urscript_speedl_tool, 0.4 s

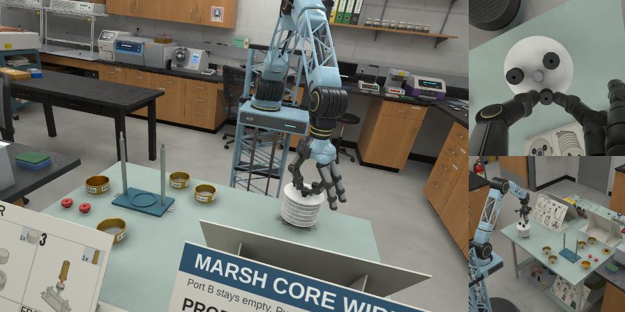R 281 448 771, 0 100 0, 75 0 -67, 19, tips 0 -23 175, 30 107 171, 0 19 177, -30 104 172. Base. Camera 619, 5 43 90, 99 -11 0

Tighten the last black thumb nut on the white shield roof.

speedl(in_tool([-0.001, -0.001, 0.000, -0.01, -0.02, 0.39]), a=5)
rq_move(219)
set_thumb([0.000, -0.022, 0.006])
set_index([0.000, 0.005, -0.003])
set_middle([0.000, 0.032, 0.010])
set_ring([0.000, 0.014, -0.008])
set_base([0.000, 0.000, 0.000])
